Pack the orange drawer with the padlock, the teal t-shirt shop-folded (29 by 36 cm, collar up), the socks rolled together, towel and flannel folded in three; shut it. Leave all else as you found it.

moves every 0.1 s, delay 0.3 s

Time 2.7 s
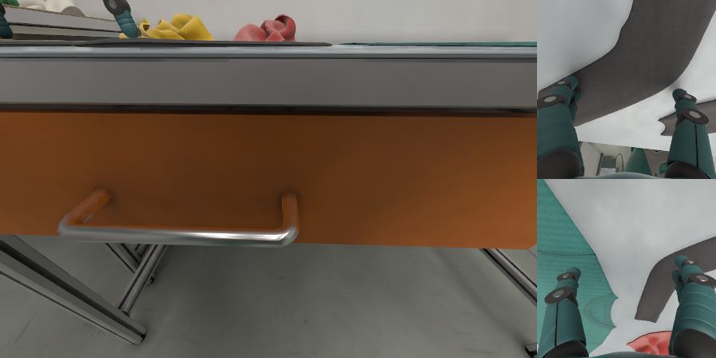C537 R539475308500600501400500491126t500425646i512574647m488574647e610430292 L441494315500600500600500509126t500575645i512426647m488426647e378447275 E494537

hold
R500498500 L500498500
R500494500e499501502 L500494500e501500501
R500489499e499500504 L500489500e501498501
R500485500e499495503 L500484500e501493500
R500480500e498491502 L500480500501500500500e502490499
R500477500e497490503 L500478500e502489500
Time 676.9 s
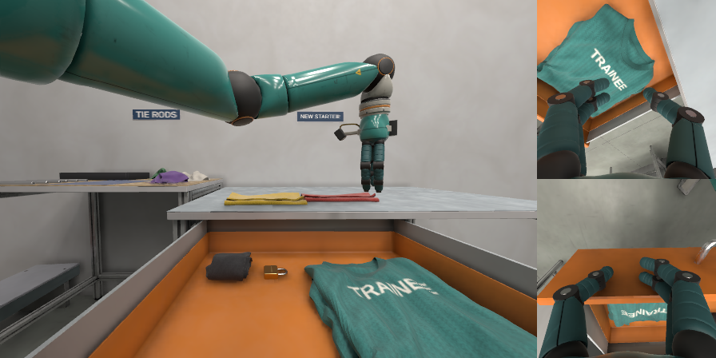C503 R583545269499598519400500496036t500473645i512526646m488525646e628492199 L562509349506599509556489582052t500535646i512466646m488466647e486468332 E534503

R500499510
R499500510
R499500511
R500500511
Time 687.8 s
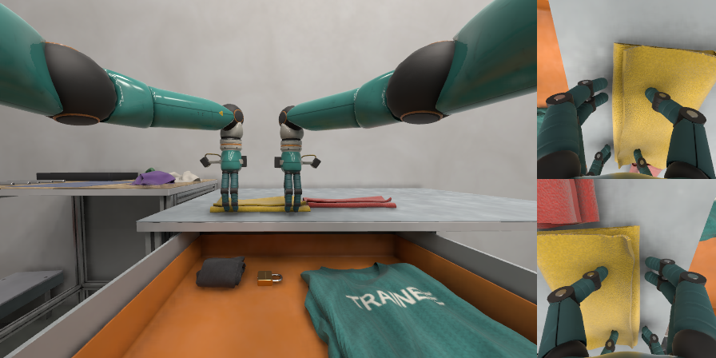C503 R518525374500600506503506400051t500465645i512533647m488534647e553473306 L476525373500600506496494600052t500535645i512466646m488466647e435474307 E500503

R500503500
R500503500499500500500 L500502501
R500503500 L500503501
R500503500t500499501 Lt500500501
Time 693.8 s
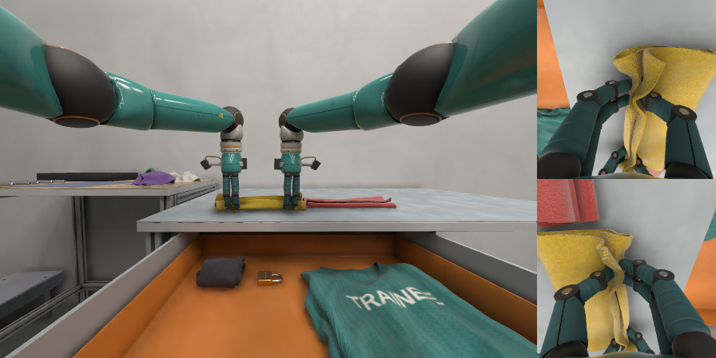C503 R518526375500600506504506400005t500476644i512498644m488498645e553474306 L476526373500600506496494600005t500522644i512500645m488501644e435475307 E500503

R500483500503500500500i500484491m500482490 L498482500503500501500
R500478499504500500500 L498479499504500501500
R500477498505500500500 L497477498505500501500
R499477496505501501500t500525490 L496476496505500501500
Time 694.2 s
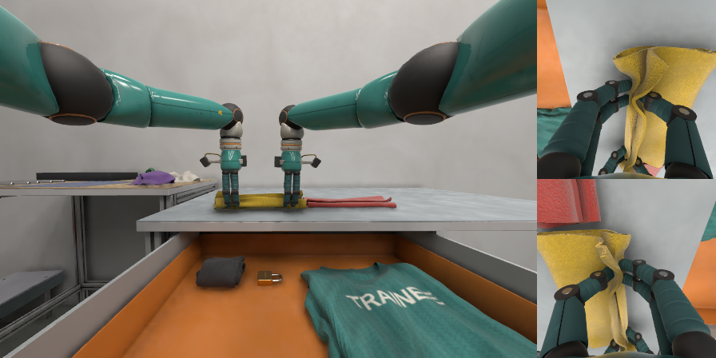C503 R518522374499600509504509400004t500476644i512498644m488498645e556472306 L476522373499600509497491600004t500522644i512500645m488501644e433472306 E500503

R498476493505501501500 L495476494505500501500
R497476491505501501500i500484491 L495476492505500502500
R496478490505501502500 L494477490505500502500
R496481489504500502500 L494481489504500501500
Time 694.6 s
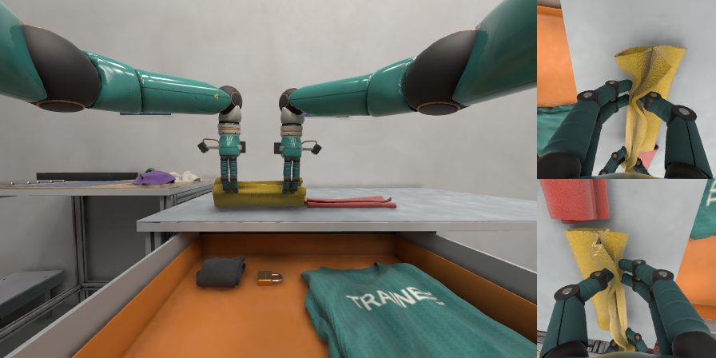C503 R517513373499599515503516401004t500476644i512497644m488497645e562469305 L475513372498599515497485599004t500522644i512500644m488501644e428468305 E500503

R496484488504500501500 L494485488504500501500
R496487485503501501500 L494487486503500502500
R497489482502501502500 L494489483502500502500
R497491479501501502500e515496497 L494490480501500502500
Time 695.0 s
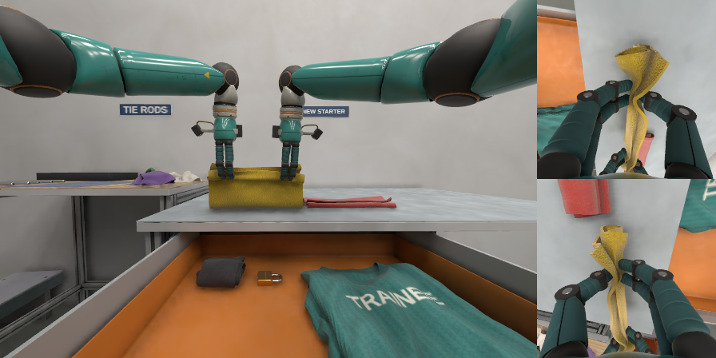C503 R515503369496597523503523403004t500476644i512497644m488497645e568467305 L472503368497597522498477597004t500522644i512501644m488501644e421464304 E500503

R496492477501501502500 L493492478501500502500
R496493476501501502500 L493493477502500502500
R497495476501501502500 L493495476501500502500e484493493
R498497477501501501500 L494497477501500502500e485489491
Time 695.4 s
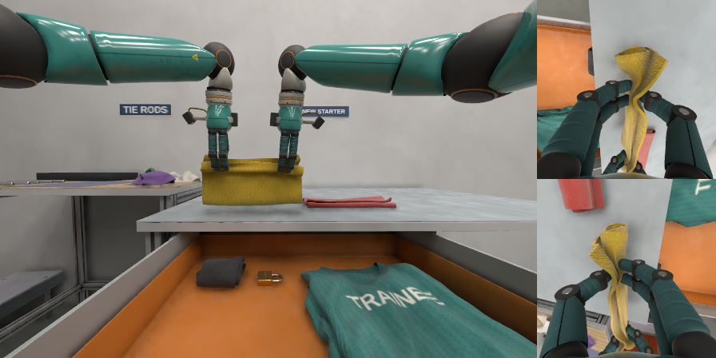C503 R512499361494596526501526404004t500476645i512497644m488497645e574466304 L470499360494596526499474597004t500522644i512501644m488501644e414462301 E500503

R498500477501501501500 L495500478501500503500e486492492
R498504477501500502500 L495504477501500503500
R498508477501500502500 L495509476501500503500
R498512477501500502500i500484491 L495513477501499502500
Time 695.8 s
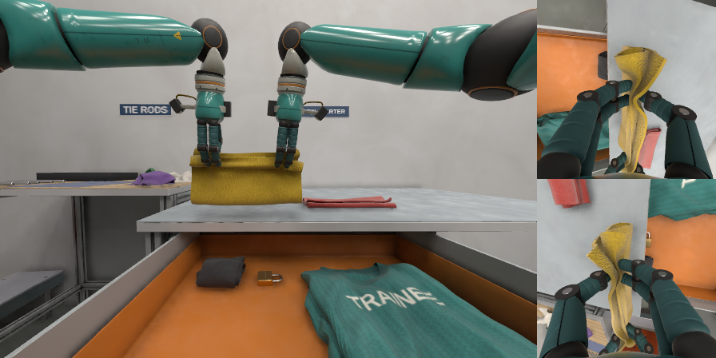C503 R510497350492595529500529404004t500476645i512497644m488497645e578466303 L468496350492595529500471596004t500522644i512501644m488502644e408458298 E500503

R498516478501500502500 L495516478501499502500
R499518481501501502500 L495518480501499503500
R500518484502501502500t500526489 L496519484501499503500
R501519489501500502500 L497520490501500502500
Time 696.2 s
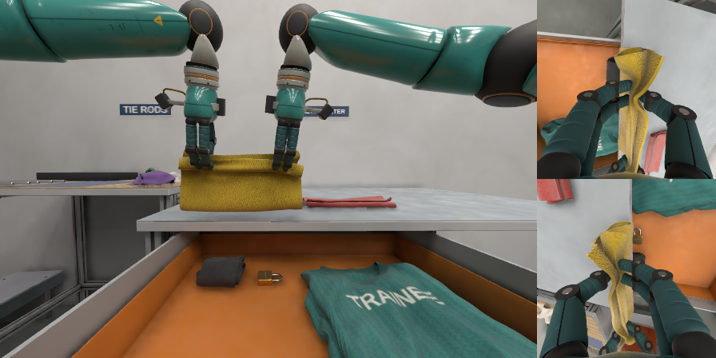C503 R508501339488594531500531405004t500476645i512496644m488497645e582470302 L466501339489594532501468595004t500522644i512501644m488502644e403460296 E500503

R501520494501500502500 L498520494501500502500
R501521497 L498521496501499502500
R501522498501501501500 L498522497m500515492
R501523498501500501500 L498524498501499502500
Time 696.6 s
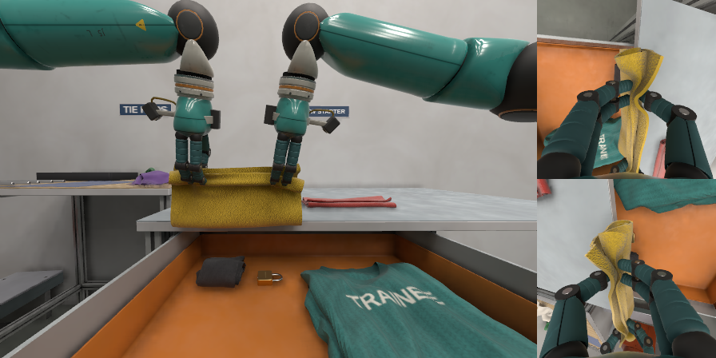C503 R507508334486593533499533406004t500476645i512496644m488497645e586476301 L465508334486593533502467594004t500522644i512501644m488502644e401463296 E500503

R501524499501500502500 L498524499
R502524499 L498525499
R502523499501501501500 L498523499501500502500
R501519500 L498519499
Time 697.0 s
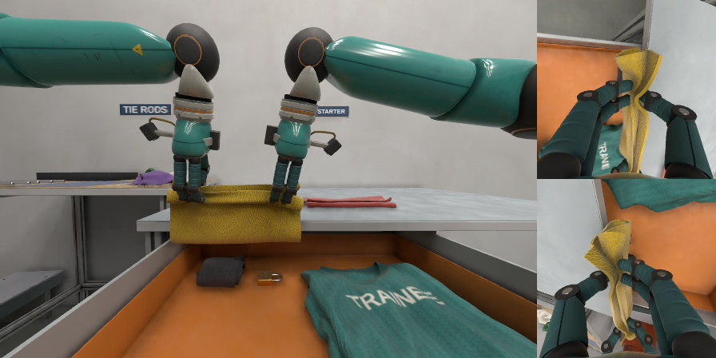C503 R507519333483592535498535406004t500476645i512496644m488497645e588482300 L465519333484592535502465594004t500522644i512501644m488502644e401468296 E500503

R502514500 L499514500
R502508500 L499508500
L498503500
hold
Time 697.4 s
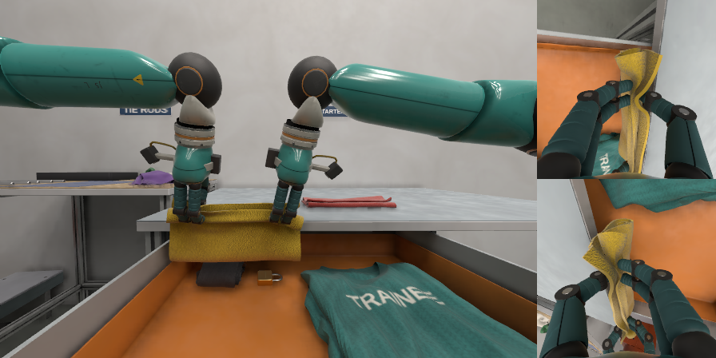C503 R507526333483592535498536407004t500476645i512496644m488497645e589486299 L465526333483592536503464593004t500522644i512501644m488502644e402472296 E500503

hold
hold
hold
hold
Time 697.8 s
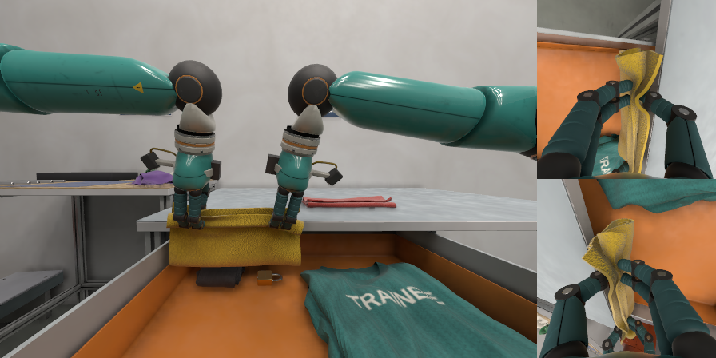C503 R507527333483592536498536407004t500476645i512496644m488497645e589487299 L465527333483592536503464593004t500522644i512501644m488502644e402473296 E500503

hold
hold
hold
hold
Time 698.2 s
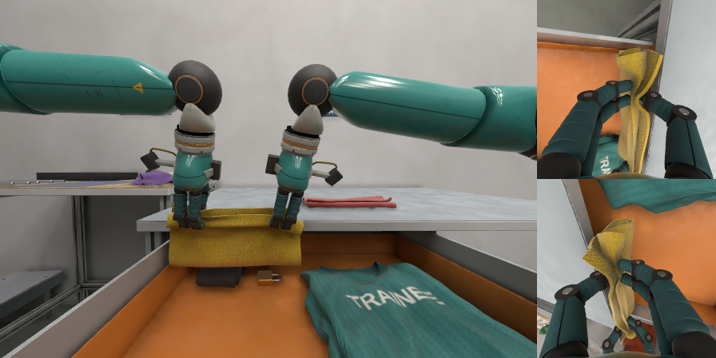C503 R507527333483592536498536407004t500476645i512496644m488497645e589487299 L465527333483592536503464593004t500522644i512501644m488502644e401473296 E500503

hold
R502503501 L499504500500499501500e502498501
R502507501501500501500 L499507501
R502511501e505503497 L499511501501499500500
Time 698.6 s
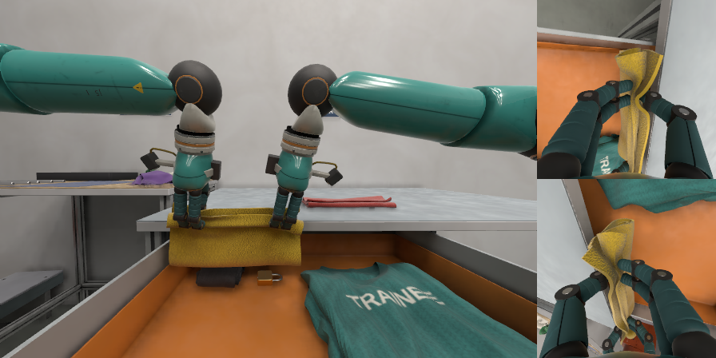C503 R507527333483592536498536407004t500476645i512496644m488497645e589487299 L465527333483592536503464593004t500522644i512501644m488502644e401473296 E500503

R502513501501501500500 L499514501
R501515501502501500500 L499516501502499501500
R501518500502501500500 L500518500
R502518500 L500518499
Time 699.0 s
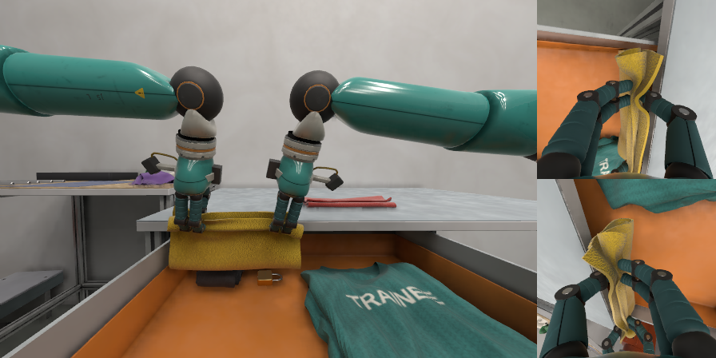C503 R507531333482591536498537407004t500476645i512496644m488497645e590488298 L465531333482591537502463593004t500522644i512501644m488502644e402474296 E500503

R501517499 L499518499
R501517497 L499518497
R501517496 L499517495
R502516494 L499516493
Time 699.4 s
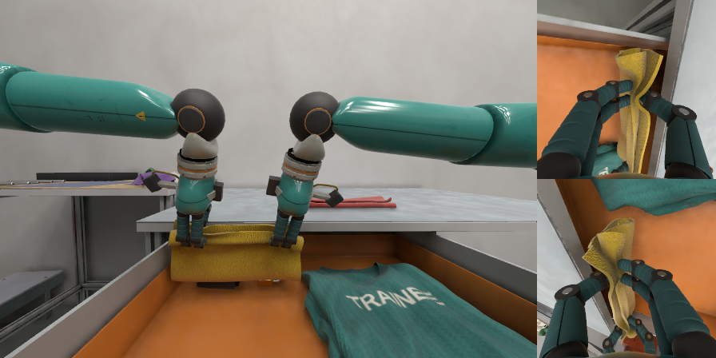C503 R507538333482591538497538408004t500476645i512496644m488497645e590493297 L466538333482591538502462592004t500522644i512501644m488502644e403478297 E500503

R502515491 L499515492
R501514490499500500500 L499515490499500500500
R501514489 L498515488
R501514488499500500500 L499514488499499500500
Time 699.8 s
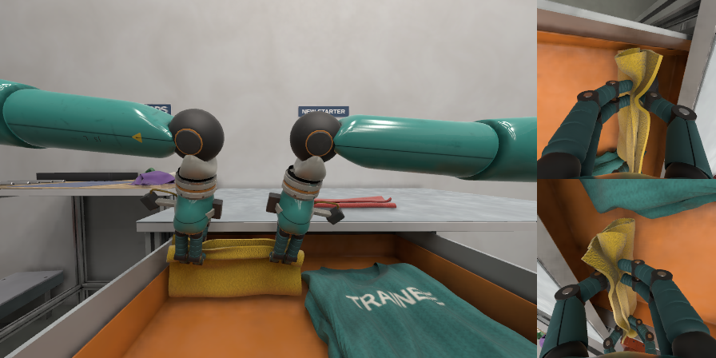C503 R507545331482591538497538408004t500476645i512496644m488497645e591496295 L466545330482591538502462592004t500522644i512501644m488502644e403482296 E500503

R501513488498500500500 L499513488498499501500
R502512488 L499512488
R502512488498501500500 L499512488498500500500
R501512488 L499513487498500500500
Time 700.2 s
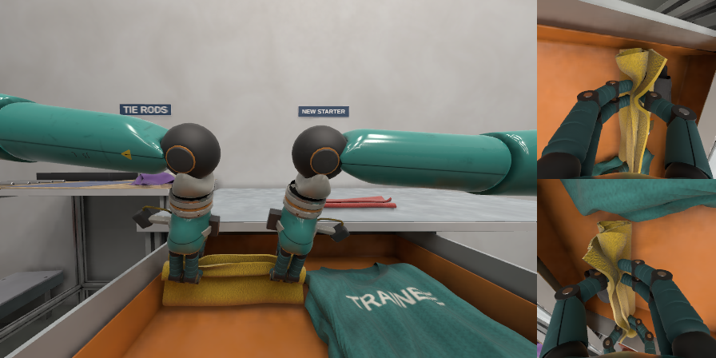C503 R507551325481591536498536407004t500476645i512496644m488497645e591500294 L466551325482591536502464593004t500522644i512501644m488502644e402486296 E500503

R501512487498500499500 L499513487498499500500
R502512487498500499500 L499512488498499500500
R502512488498500500500 L499512488497499501500e501504500
R501512488497500500500 L499512488497500501500
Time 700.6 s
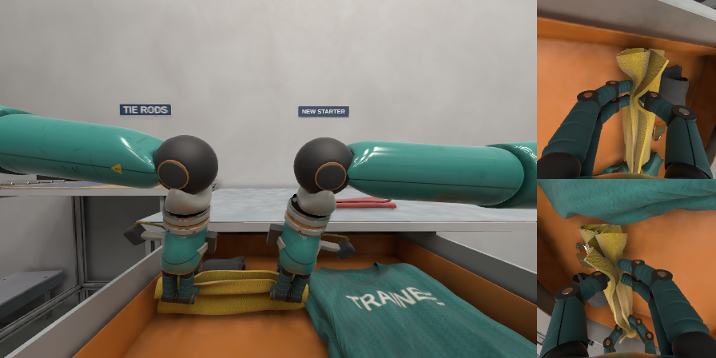C503 R507555320482592534497534406004t500476645i512496644m488497645e592503293 L466556320482592534502466594004t500522644i512501644m488502644e402489295 E500503

R501511489 L499510489497500500500
R501508491498500500500 L498508491
R501506494 L498506494
R501504497 L499504497499499501500
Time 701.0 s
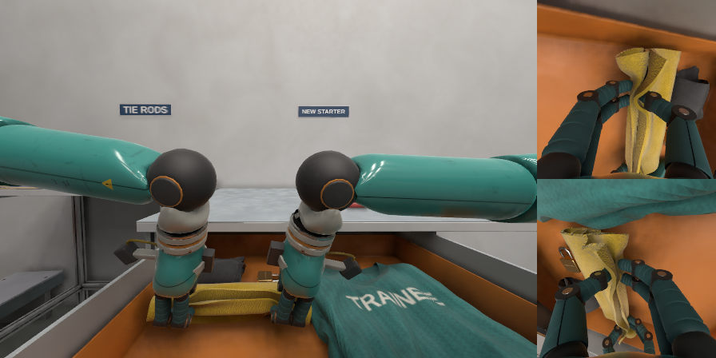C503 R507560315482593531498531405004t500476645i512496644m488497645e592506291 L466560315482593531502469595004t500522644i512501644m488502644e402491295 E500503

L499503499
Ri500484490
hold
hold
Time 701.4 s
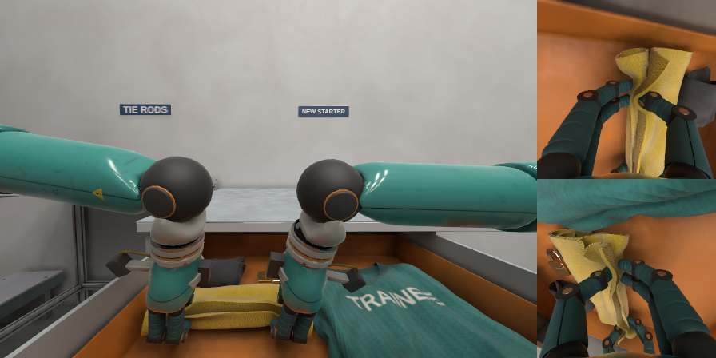C503 R507562313481594530498530405004t500476645i512497645m488497645e592507291 L466562313482594529501470595004t500522644i512501644m488502644e403492295 E500503

hold
R501501499 L498501498i500515491
R501500497499500500500t500520493i500494495m500493494 L499500497t500481493i500506496m500505496
R501500496t500508498i500513501m500512500 L499500496499500500500t500494498i500489501m500488501
R502500497499501499500t500499501i500523502m500522501 L499500496t500503501i500479502m500476503
R502501497t500496501i500523501m500522501 L499501496t500505501i500477501m500476502
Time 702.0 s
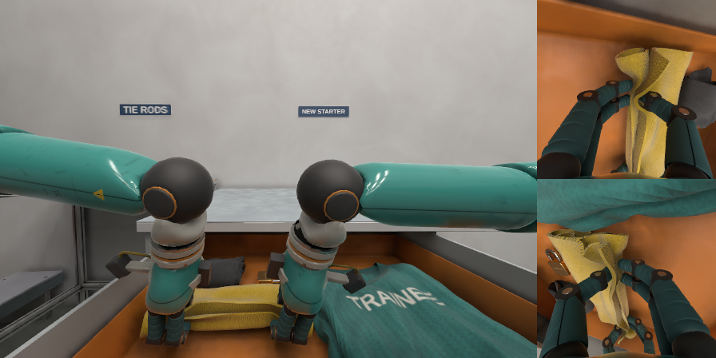C503 R507562312481594529498529404005t500477645i512498645m488499645e592507291 L466562312482594529501471596005t500521644i512499645m488500644e402493294 E500503

R500500496499500500500i500523500m500522500 L500500496499500501500t500507502i500480501m500479501
R500500496i500511500m500512500 L500500496t500503501i500491501m500491501
R500500496499500500500t500499500i500504500m500504500 L501500497499500500500t500501500m500498500
R500500497i500499501 L500500497i500501500m500502500
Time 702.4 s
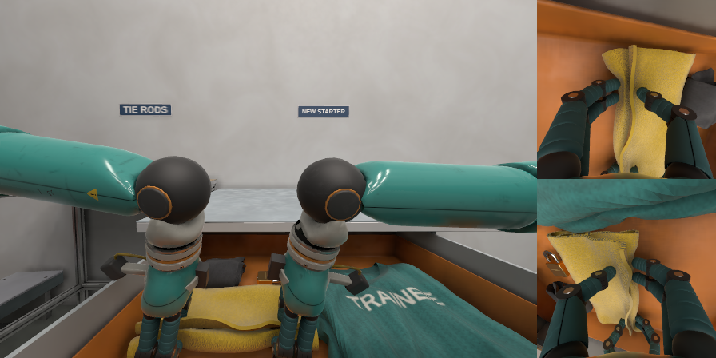C503 R508562311482594528498528404029t500475645i512521646m488521646e592507291 L465562310481594528501472596031t500525645i512477646m488477646e402493294 E500503

R500500497499500500500i500498501 L501499497
R500499497 L500499496
R500499497i500499500 L500500496499500500500
R500500496499500500500 L500500497
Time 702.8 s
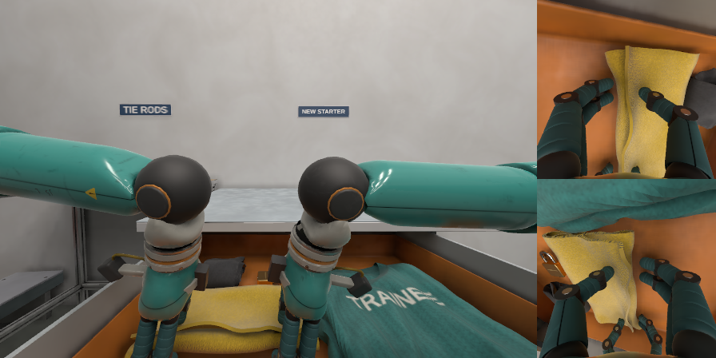C503 R508562309482595527498527404034t500474645i512526647m488525646e592507291 L465562309481594527501472596034t500526645i512475647m488475647e402493294 E500503

R500500496 L501499497
hold
hold
hold
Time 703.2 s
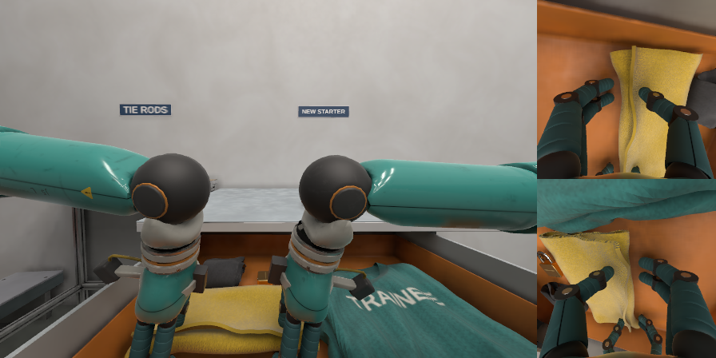C503 R508562308482595526498526404034t500474645i512525647m488525646e592507291 L465562307481595526501473596034t500526645i512475646m488475647e402493294 E500503

R500500498499500499500 L500500498499501499500
R500499495 L500500495498501499500
R499498492498499499500 L500498492497500499500
R499497490497499500500 L500497490497500499500
R499496490497499500500 L500496490497500500500
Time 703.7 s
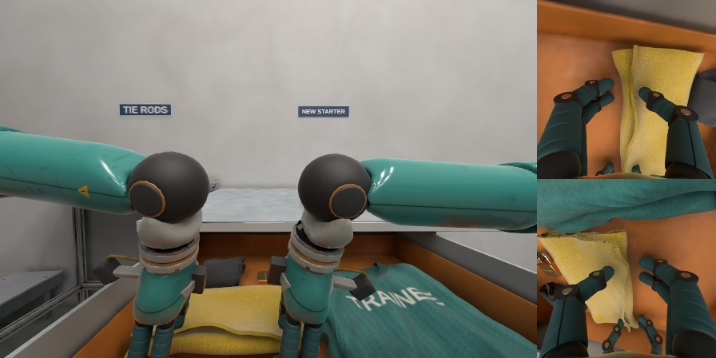C503 R508561306483595525498525403034t500474645i512524647m488525646e592507291 L466562306482595525502475597034t500526645i512475646m488475647e402493294 E500503

R500495489497500499500 L500495490496500500500
R500493490497500499500 L501493491496500499500
R500492492496499499500 L500492492497500499500
R500490493496500499500 L500490493497500499500
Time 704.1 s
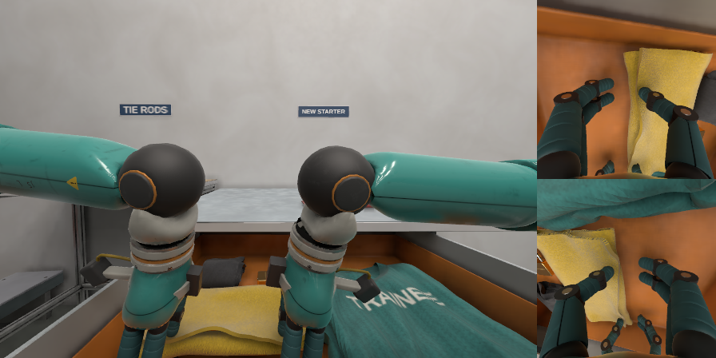C503 R507559301483596520499521402034t500474645i512524647m488525646e591507291 L466560301483597520502480598034t500526645i512475646m488475647e401493294 E500503

R501488494497500498500 L500488494497500498500
R500488496498500498500 L500488496497500498500
R500488499498500499500 L500488498e497490501
R500488500498500499500 L500488500498500499500e498489501
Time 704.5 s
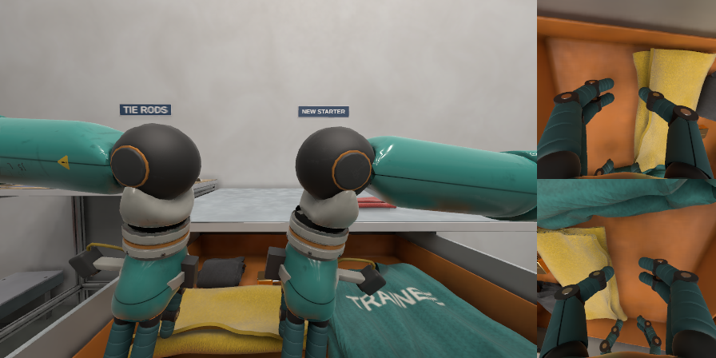C503 R508555298485598516500516401034t500474645i512524647m488525646e590504293 L466555298486598515501485599034t500526645i512475646m488475647e400490293 E500503

R500487501498500498500 L501488501
R500488501 L500488501499500499500
R500488501499500499500 L499488501498500498500
R501487501499500499500 L500487502
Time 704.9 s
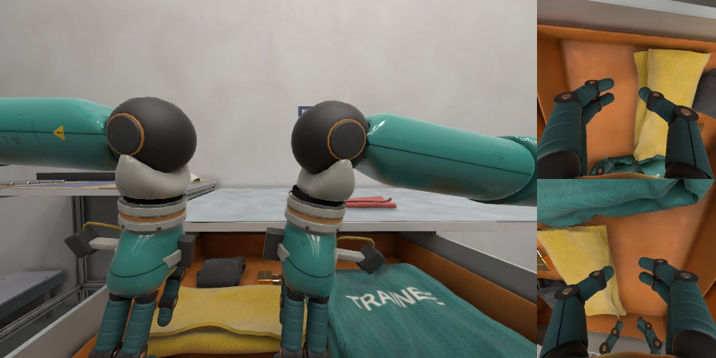C503 R508550298487598513500513401034t500474645i512524647m488525646e589501295 L466550298487598513501487599034t500526645i512475646m488475647e399486294 E500503

R501487502498500498500 L500487503499500499500
R501488503 L500488503499500499500
R500489504499500499500 L500489503499500499500
R500491503 L500492502499500499500
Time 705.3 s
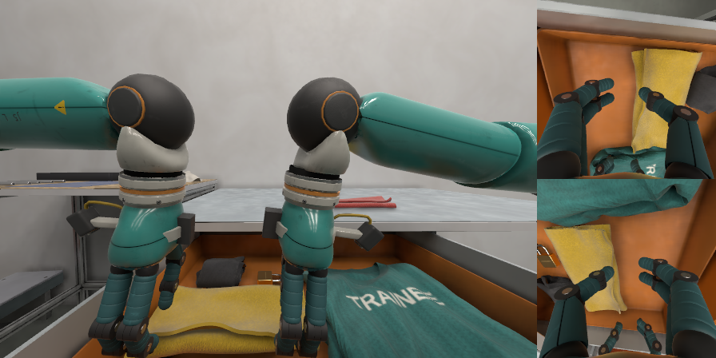C503 R508544299489599511500511401034t500474645i512524647m488525646e588498297 L466544299489599511501489599034t500526645i512475646m488475647e397483293 E500503

R500494502499500499500 L500494502
hold
hold
L500500500
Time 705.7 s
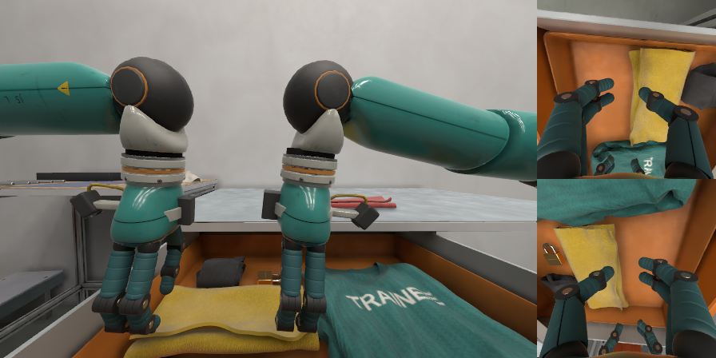C503 R508541300490599510500510401034t500474645i512524647m488525646e587495298 L466541300490599510500490600034t500526645i512475646m488475647e396481293 E500503

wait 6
R503494501t500491500i500509500m500508500 L503494502500500499500t500509500i500492500m500491500
R507486504500500499500 L506487505i500491500
R510479509500500497500 L509479509500500498500
R513474513500500496500m500504500 L512473513500501497500
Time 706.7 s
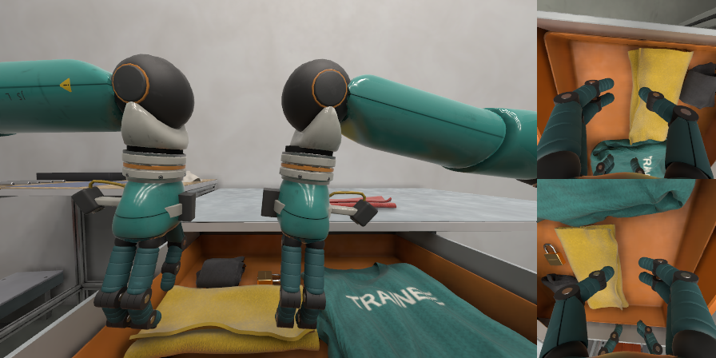C503 R509539300491599510500510400037t500472645i512526647m488526646e587494298 L467539300491599510500490600037t500527645i512474647m488474647e397480293 E500503

R513471516500501496500e505474503 L513471517500501496500i500499500
R513472518500501496500e507467502 L512472520500500496500
R512474521500501497500e505470501 L510474522500500496500
R510477523500501497500e502478501 L509478523500501496500e507488503
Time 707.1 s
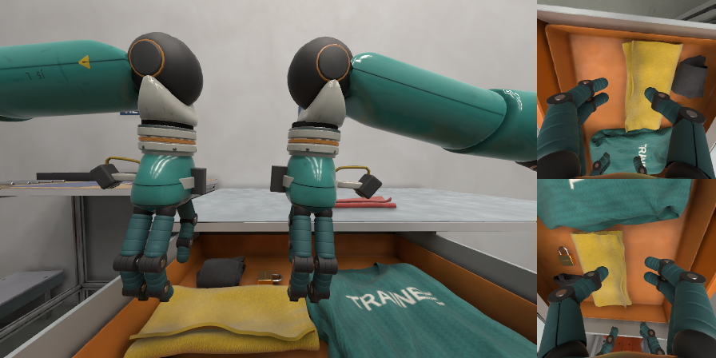C503 R513530305495599510500510400051t500465645i512533647m488533646e589486299 L471530305494599510501490600051t500535645i512466647m488466647e399475295 E500503

R508481526e501477500 L508480526
R506482530501500499500e502475499 L507481530
R505483533 L506484533
R504485536 L505486536
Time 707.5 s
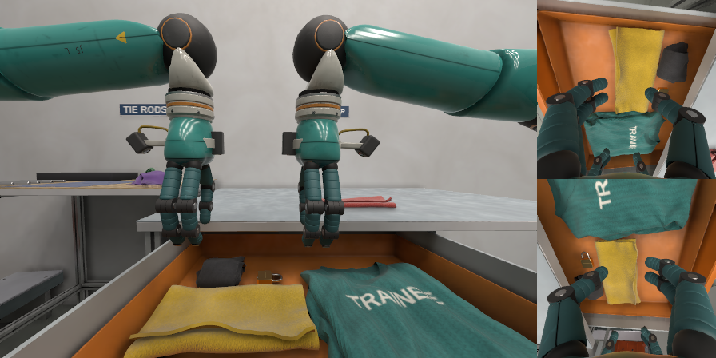C503 R519518316500600510499510400051t500465645i512533647m488534646e591474299 L476518316500600509501491600052t500535645i512466647m488466647e402470297 E500503

R504488538 L505488538
R503491538 L504490538
R503495538 L503495537
R503498537 L503498537
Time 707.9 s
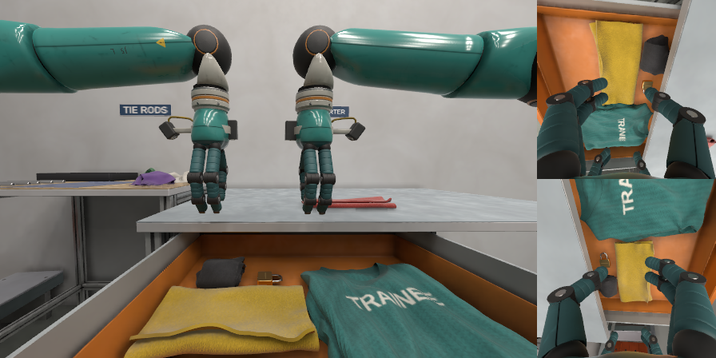C503 R521512329500600510499510400051t500465645i512533647m488534646e589469300 L478513330500600509501491600052t500535645i512466647m488466647e409467300 E500503

R502500537 L503500537
R502500537 L503500537500500499500
R501500535 L502500535
R500500532 L501500532
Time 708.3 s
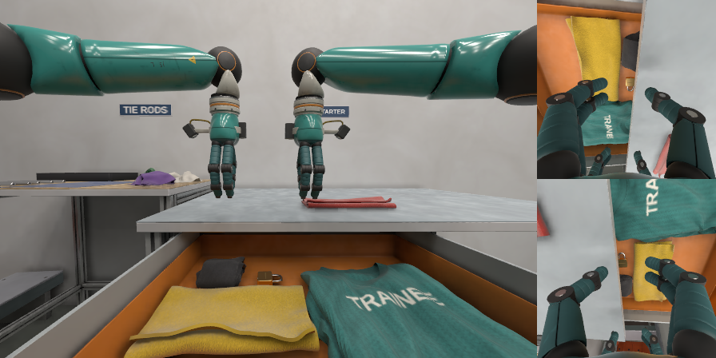C503 R522510346500600509499509400051t500465645i512533647m488534646e582468302 L480511346500600509501491600052t500535645i512466647m488466647e418467303 E500503

R500500525 L501500525
R500500517 L501500517
R500500509 L501500509
hold
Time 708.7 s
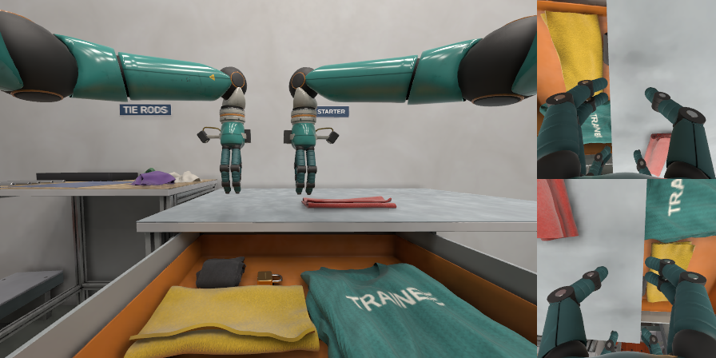C503 R523511361500600509499509400051t500465645i512533647m488534646e574467304 L480511361500600509501491600052t500535645i512466647m488466647e427466305 E500503

hold
hold
R501500500
B500498500
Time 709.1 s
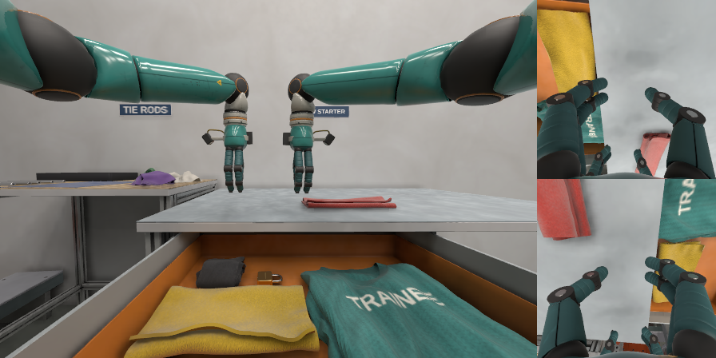C503 R523511364500599510499510401051t500465645i512533647m488534646e572467304 L481511364500600509501491600052t500535645i512466647m488466647e429466305 E500503

B501494500
B501489500
B502485500
B503481500
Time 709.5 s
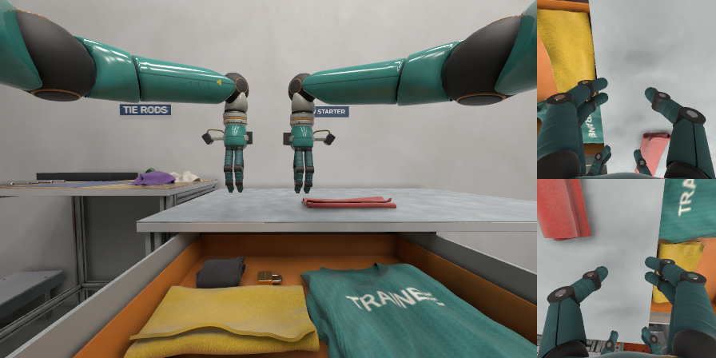C503 R523510364501599510499510401051t500465645i512533647m488534646e573467304 L481511364500600509501491600052t500535645i512466647m488466647e430466306 E500503

R500500500 B504477501
B504474501
B504471501
B504468501
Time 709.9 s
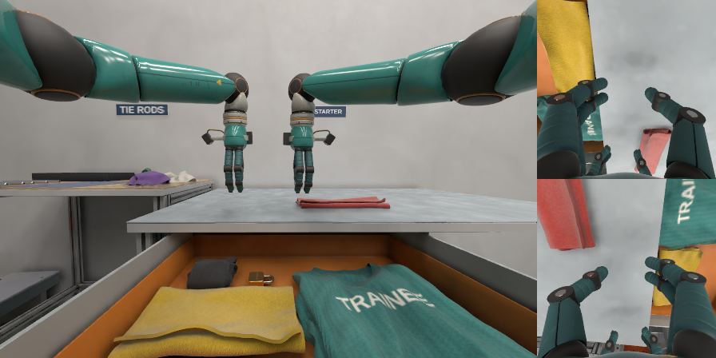C503 R523510364501599510499510401051t500465645i512533647m488534646e572467304 L481511364500600509501491600052t500535645i512466647m488466647e429466305 E500503

B505466501
B505465501
B505464501
B505463501
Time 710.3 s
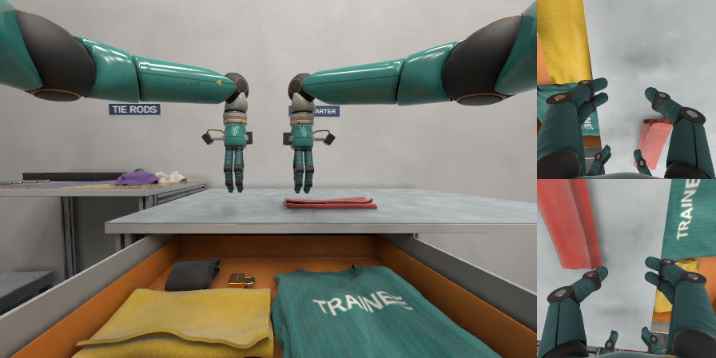C503 R523510364500599510499510401051t500465645i512533647m488534646e574467305 L481511364500600509501491600052t500535645i512466647m488466647e431466306 E500503

B506463501
B506463501
B505464501
B505466501
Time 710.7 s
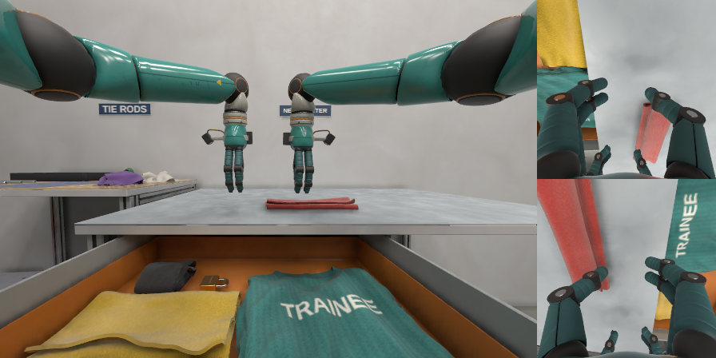C503 R523510364500599510499510401051t500465645i512533647m488534646e574467305 L481511364500600509501491600052t500535645i512466647m488466647e431466306 E500503

B505468500
B504470500
B504472501
B503476501
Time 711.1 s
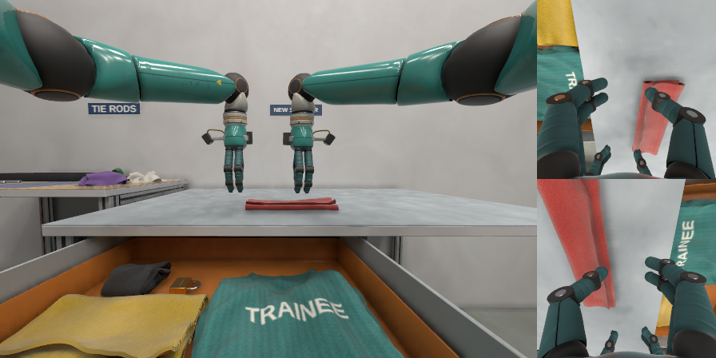C503 R523510364500599510499510401051t500465645i512533647m488534646e574467305 L481511364500600509501491600052t500535645i512466647m488466647e431466306 E500503

B503480501
B502483500
B502487500
B501492500
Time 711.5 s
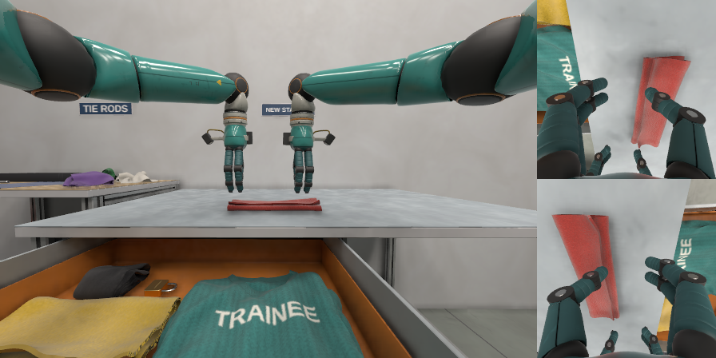C503 R523511364500599510499510401051t500465645i512533647m488534646e573467304 L481511364500600509501491600052t500535645i512466647m488466647e430466306 E500503

B501496500
hold
hold
hold
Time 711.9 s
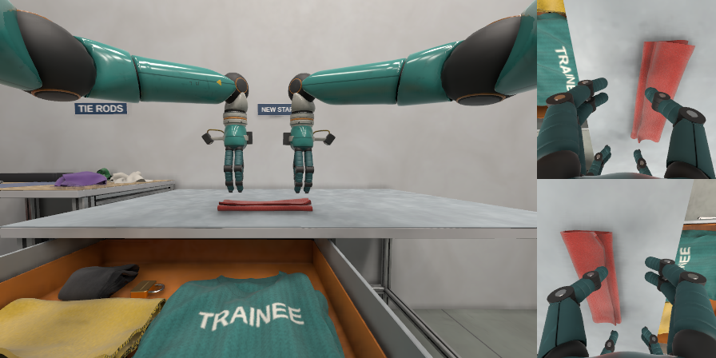C503 R523511364500599510499510401051t500465645i512533647m488534646e572467304 L481511364500600509501491600052t500535645i512466647m488466647e429466305 E500503

R499501502t500501500i500498500m500499500 L500501502t500498500i500502500m500502500
R499502505t500503500i500497500m500498500 L499502505t500497500
R498504509t500512498i500491498m500491499 L498504509t500488498i500509499m500509499
R497506511499500500500t500503500i500497500m500498500 L498505511t500496499i500503499m500503499
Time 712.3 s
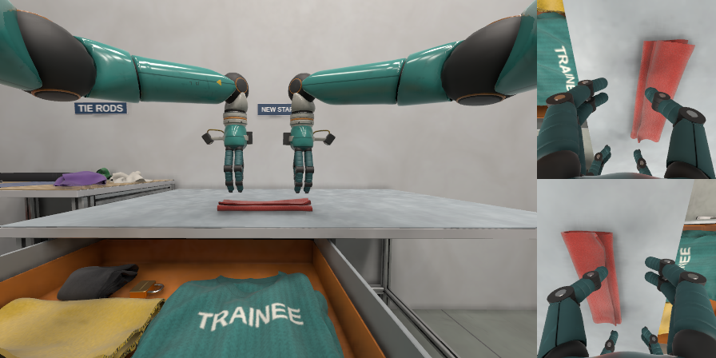C503 R523511364500599510499510401051t500465645i512533647m488534646e572467304 L481511364500600509501491600052t500535645i512466647m488466647e429466306 E500503

R497507512t500512497i500490498m500490498 L498507511499500500500t500487497i500511498m500511498
R497508512t500496501i500503501m500501501 L498508511t500504501i500498501m500498501
R498508511500500500500t500496501m500502501 L498509511i500497501
R498509510i500505501 L498509511m500495501
